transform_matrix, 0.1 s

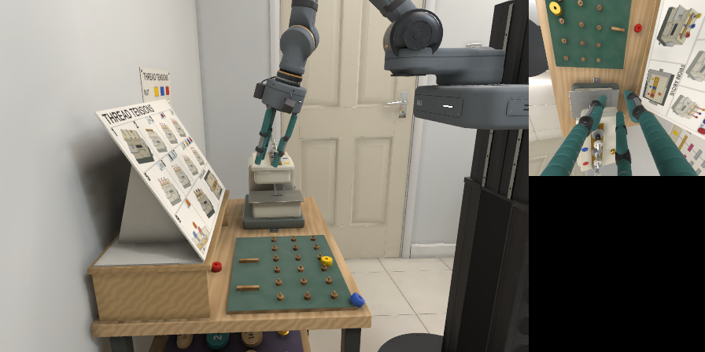R 542 -45 220, 28 -10 -95, 66 74 12, 41. Base. Camera 561 832 413, -2 -96 -26, -100 2 -2
matrix: -0.697 0.658 0.285 0.542 0.663 0.743 -0.096 -0.045 -0.274 0.122 -0.954 0.220; gripper: 0.041
base: 0.000 0.000 0.000

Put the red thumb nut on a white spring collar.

matrix: -0.504 0.785 0.359 0.555 0.802 0.580 -0.141 -0.008 -0.319 0.218 -0.923 0.190
